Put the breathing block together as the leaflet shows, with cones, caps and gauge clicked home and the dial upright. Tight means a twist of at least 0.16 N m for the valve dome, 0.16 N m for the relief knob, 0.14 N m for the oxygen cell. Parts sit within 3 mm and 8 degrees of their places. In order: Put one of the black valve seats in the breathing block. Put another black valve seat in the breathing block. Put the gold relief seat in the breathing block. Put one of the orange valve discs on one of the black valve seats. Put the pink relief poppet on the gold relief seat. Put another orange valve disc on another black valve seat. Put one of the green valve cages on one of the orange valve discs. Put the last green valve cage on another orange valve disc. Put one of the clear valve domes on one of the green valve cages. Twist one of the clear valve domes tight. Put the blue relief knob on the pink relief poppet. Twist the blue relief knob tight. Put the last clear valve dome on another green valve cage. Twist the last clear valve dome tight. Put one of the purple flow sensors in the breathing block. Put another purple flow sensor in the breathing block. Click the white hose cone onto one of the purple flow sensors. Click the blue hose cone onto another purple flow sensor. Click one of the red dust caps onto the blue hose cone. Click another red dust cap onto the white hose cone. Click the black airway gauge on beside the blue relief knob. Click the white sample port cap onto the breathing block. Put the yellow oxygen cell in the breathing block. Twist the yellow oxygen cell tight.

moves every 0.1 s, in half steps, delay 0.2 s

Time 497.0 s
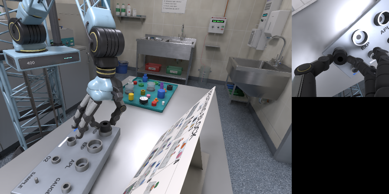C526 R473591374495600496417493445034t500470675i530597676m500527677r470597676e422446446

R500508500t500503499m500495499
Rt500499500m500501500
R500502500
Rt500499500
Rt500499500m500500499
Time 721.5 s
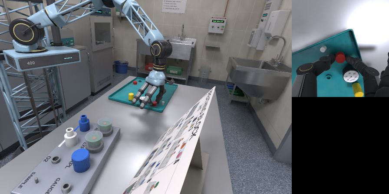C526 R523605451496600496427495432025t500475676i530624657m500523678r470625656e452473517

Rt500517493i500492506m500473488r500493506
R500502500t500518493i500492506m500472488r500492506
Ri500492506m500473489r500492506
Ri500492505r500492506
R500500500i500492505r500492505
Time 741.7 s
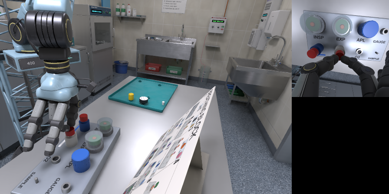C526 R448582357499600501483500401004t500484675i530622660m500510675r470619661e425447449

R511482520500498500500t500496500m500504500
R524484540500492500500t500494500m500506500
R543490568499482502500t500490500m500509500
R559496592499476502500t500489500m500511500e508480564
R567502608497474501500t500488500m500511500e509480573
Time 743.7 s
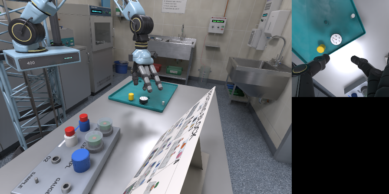C526 R504580448502600495558495419059t500458676i530625657m500540678r470624657e426437501

R506564511
R502540501
R498518499
hold
hold
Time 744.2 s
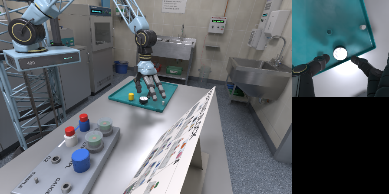C526 R508595454502600496562496422059t500458676i530625657m500540678r470624657e434445502

hold
R501506498
R501514498
R501524498
R501530498t500502500m500498500
R501530498t500505500m500495500
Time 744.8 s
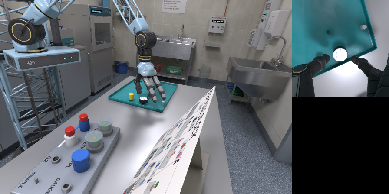C526 R508596454502600496562495422059t500458676i530625657m500540678r470624657e435446501

R500524500t500509500m500491500
R497516501t500507500m500499500
R498510499t500506499i500498502m500492498r500499501
Rt500511497i500493506m500481495r500497503
R500502500t500517495m500470491r500494505
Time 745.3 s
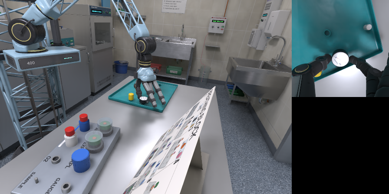C526 R508603454502600496562496422047t500464676i530625657m500534678r470624657e438450500

R500502500t500518494i500492506m500471490r500492506
Rt500520494i500492506m500471490r500492506
Ri500492506r500492506
Ri500492505r500492505
R500498500i500492505r500492505
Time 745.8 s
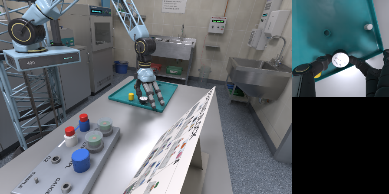C526 R508603454502600496562495422043t500466675i530615665m500532677r470616663e439450500

R500490500i500492505r500492505
R500474500i500492505r500493504
R497446497i500493504r500493504e475472513
R496420490r500494504
R489406465r500495503
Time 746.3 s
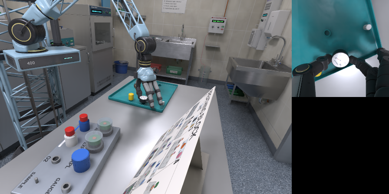C526 R508602454502600496562495422043t500466675i530604672m500532677r470606670e438449500

R479408437500498500500i500498501r500494503
R468428406
R460452388500496500500
R458478378e491492438
R457492376499496502500e498502436
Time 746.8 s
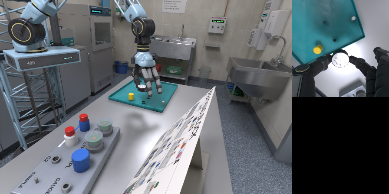C526 R504580442503600496563495422043t500466675i530598675m500532677r470596675e427438496

R458500376499496502500e500508433
R457500376500496500500e500510428
R457500376500496500500
R456500378498496499500
R458500378498496499500
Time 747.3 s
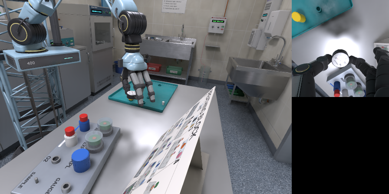C526 R494578414502600496565495424043t500466675i530598675m500532677r470595676e426438479

R458498376500496500500
R457498376500496500500
R457502376498496499500e496528427
R456500378498496499500e495530429
R458500378500496500500e493534423
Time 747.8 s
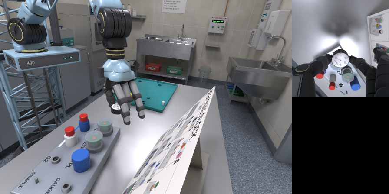C526 R483577382502600497568496427043t500466675i530598675m500532677r470595676e425442458

R458498376500496500500e488534419
R457500376498496499500e487538421
R456500378498496499500e485542422
R457500380498496499500e481546421
R459502385498496499500e480548422
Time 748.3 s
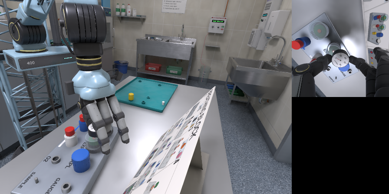C526 R473578349502600497571496430043t500466675i530598675m500532677r470595676e423451438

R465510397e482552428
R474532426498498499500e492550442
R485554457e500546459
R494552482e505532478
R498536495
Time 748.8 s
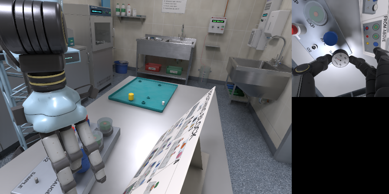C526 R462581319503600497573496432043t500466675i530598675m500532677r470595676e419465419

R500516500
hold
hold
hold
R499506502
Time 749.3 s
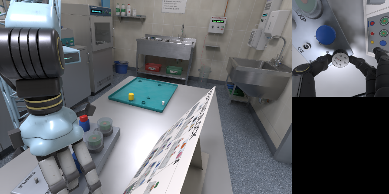C526 R461589316503600496573495432043t500466675i530598675m500532677r470595676e420470416

R499514502
R499516502
R500512500
hold
hold
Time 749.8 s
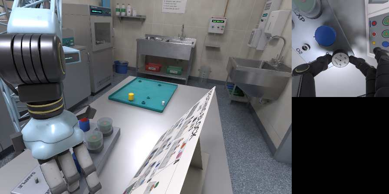C526 R461592317503600496573495432043t500466675i530598675m500532677r470595676e420470416

hold
R500506500
R500514500
R500516500
R500510500
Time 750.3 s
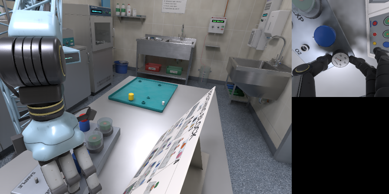C526 R461593317503600496573495432043t500466675i530598675m500532677r470595676e420471416

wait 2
R500502500t500510498m500485497
R500498500t500500501m500499500
R500498500t500499500m500501500
R500496500
R500486500t500500499
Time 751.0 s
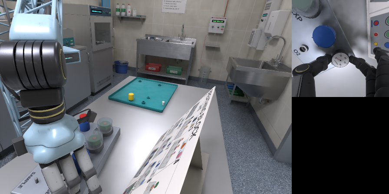C526 R461594317503600496573495432044t500465676i530598675m500533678r470595676e420472415

R500476500502500501500t500499500m500500499
R500468500505500504500t500496500m500504500
R501468498508500506500t500496500m500504500
R503480499507500505500i500503498r500504498
Ri500515491r500515492
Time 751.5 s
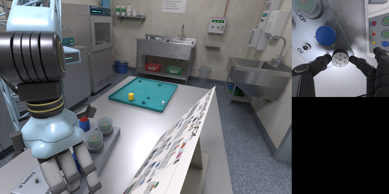C526 R461590317502600498573497432049t500463676i530598675m500535678r470595676e420471415

Ri500520488r500517491
Ri500516489r500516490
Rt500501500i500514489m500499500r500517487
Rt500505500m500495500
Rt500508500m500492500
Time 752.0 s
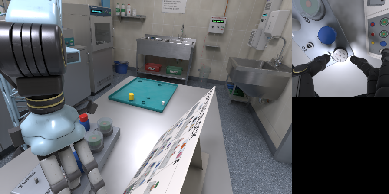C526 R462587317500600501573501432055t500460676i530615665m500538678r470612667e420472415

Rt500511500m500490500
Rt500508500i500501499m500493500
Rt500505499i500499501m500493499r500499501
Rt500500501i500501499m500500501r500501500
Rt500503500m500498500
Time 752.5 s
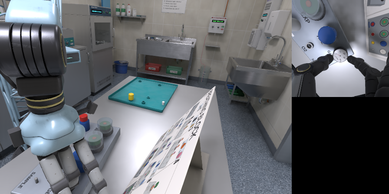C526 R462587317500600501573501432036t500469676i530624657m500528678r470624657e420472414

Ri500500499m500496499r500500501
Rt500511497i500494505m500484495r500495504
Rt500502500i500501500m500499500r500499500
Rt500505499i500500501m500496499r500501499
Rt500509498i500494505m500490497r500500499
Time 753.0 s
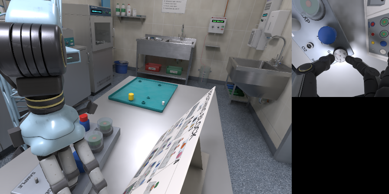C526 R462587317500600501573501432024t500474675i530623658m500521676r470623659e420472414

R501504498t500500501i500501499m500501502r500506495
R501508498500502500500t500500501i500502498m500502502r500505495
R501510498t500506498i500499501m500493498r500503497
R500508500t500500501i500502498m500499500r500504496
R500514500t500498501i500502498m500504502
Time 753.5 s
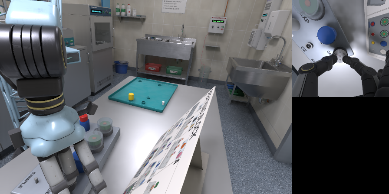C526 R462588316499600501573501432015t500479675i530622659m500517677r470620661e420473414

R500520500r500509492
R500528500t500496502r500505496
R500534500t500495502m500506502r500505496
R498534499t500495503m500507503r500502498
Rt500494503m500508503
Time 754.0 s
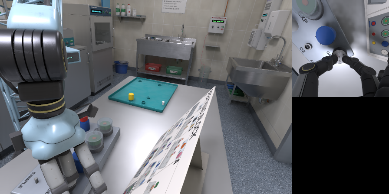C526 R462589316499600500573501432010t500481674i530624657m500515676r470623659e420474414

Rm500509504
Rt500493504m500510504
R500532500t500491504m500512504r500503497
R500516500t500490504m500513505
R500502500m500514505
R499496502t500489504m500515505
R497494501t500490504m500513504
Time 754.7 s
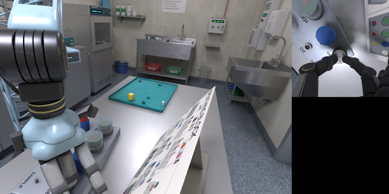C526 R462589316499600501573501432010t500481674i530624657m500515676r470623659e420474413

R500486500t500499500
R501476503500502500500t500503498m500499499
R508464516500506500500m500494497e508478523
R518462534500508500500m500493497
R538474566498514499500t500501499
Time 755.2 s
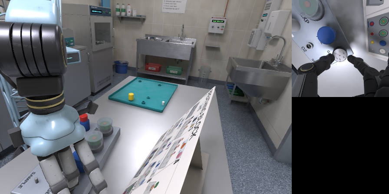C526 R462587316499600501573501431035t500472678i530624657m500530681r470622659e420472414

R548490592498522499500
R560498612498526499500
R564500618498528499500
R565500620498528499500e538468592
R565498620500528500500e537474593
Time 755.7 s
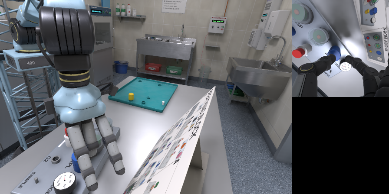C526 R470581332500600499563499422025t500475676i530624657m500523678r470622659e425461429

R565500620500528500500e534480590
R565500618498528499500e530482588
R565500620498528499500e528486590
R565500620498528499500e528490590
R565500620500526500500
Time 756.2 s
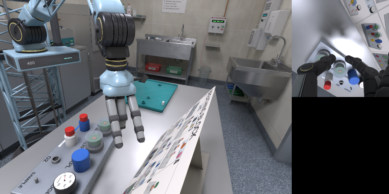C526 R486581362501600497541497409025t500475676i530624657m500523678r470622659e433454453

R565500618500526500500
R565500618498528499500
R565500620497528501500
R563500619497528501500e522514592
R565500618498528499500e521518591
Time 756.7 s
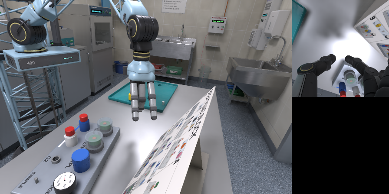C526 R505581397501600495514495401025t500475676i530624657m500523678r470622659e439452476

R565500618498528499500e518520586
R565500620499528502500e516524580
R563502619499528502500e517530579
R564502618498526499500e514530575
R557516606498524499500e516536565
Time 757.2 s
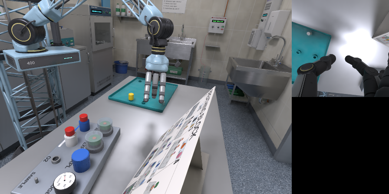C526 R520580425499600493491493401025t500475676i530624657m500523678r470622659e444457499

R550532592500522500500e520544550
R536560560502514501500e524550530
R518576534500508500500
R506566511
R501540503501500498500
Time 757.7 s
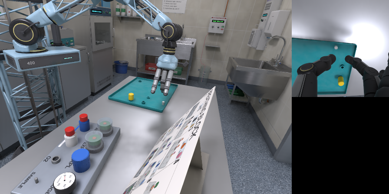C526 R535587453496600492469491405025t500475676i530624657m500523678r470622659e449467515

R499516497
R498504499
hold
hold
R500506500
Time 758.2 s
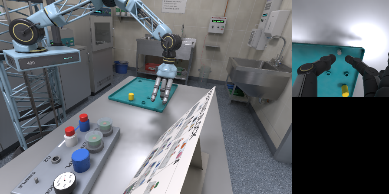C526 R535597455496600492468491406025t500475676i530624657m500523678r470622659e452473515

R501514498
R501526498
R501532498t500501500m500498500r500502498
R500532500t500505500m500495500
R500526500m500495500
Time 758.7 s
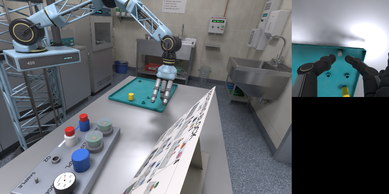C526 R536600455497600492468491406025t500475676i530624657m500523678r470622659e452474515

R500516500t500505500m500495500
R499508497t500505500m500495500
R498504499t500505500m500495500
R500504500t500505500m500495500
R500502500t500502499i500499501m500495498
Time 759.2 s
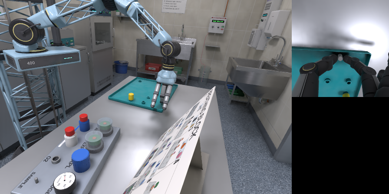C526 R536606455497600492468491406013t500481676i530624657m500517678r470621660e454477514

Rt500506497i500495505m500487494r500499500
Rt500511495i500493506m500480490r500496504
Rt500512495i500493506m500480491r500493505
R500498500t500513495i500492506r500493505
R500490500i500492506r500492506
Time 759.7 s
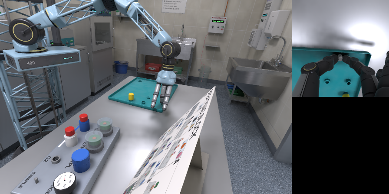C526 R536606455497600492468491406008t500483675i530621660m500514678r470618663e454477514

R498474499500502500500i500492506r500492505
R497446497i500492505r500493504
R493420491i500492505r500497502
R478406469r500495503e472446495
R460408444i500494503e469442485
